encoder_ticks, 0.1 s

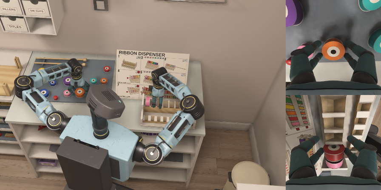R joints 117 26 -120 89 -65 74 36, 509 -117 92, 0 0 -100, -96 -28 0, 66, tips 19 -41 131, 19 41 131, -19 35 132, -19 -33 132. L joints 111 71 -120 104 -86 79 -43, 454 358 30, 0 0 -100, 28 -96 0, 58, tips 19 37 131, 19 -37 131, -19 -38 131, -19 37 131. Torso joints 571. Base. Camera -611 -408 1544, 60 20 -77, 35 -94 2
3380,2349,678,3058,1312,2894,2460,66,19,-41,131,19,41,131,-19,35,132,-19,-33,132,3316,2854,684,3233,1073,2948,1561,58,19,37,131,19,-37,131,-19,-38,131,-19,37,131,571,0,0,2048

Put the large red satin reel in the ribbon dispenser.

3378,2349,678,3058,1311,2891,2460,67,19,-42,131,19,41,131,-19,20,130,-19,-17,129,3310,2854,686,3233,1070,2945,1562,58,19,37,131,19,-37,131,-19,-37,131,-19,38,131,572,0,0,2048
